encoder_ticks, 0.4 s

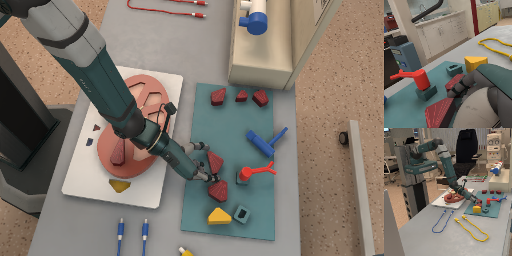R joints -1 69 94 -46 67, 733 45 881, 59 56 -58, 69 -73 0, 47, tips 15 4 124, 15 90 126, 6 43 74. Torso joints 752. Camera 779 -253 1664, -15 42 -90, 90 44 5
2041,2837,3119,1529,2806,47,15,4,124,15,90,126,6,43,74,752

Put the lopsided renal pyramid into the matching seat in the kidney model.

2041,2836,3120,1529,2806,35,15,13,124,15,83,126,6,43,74,752
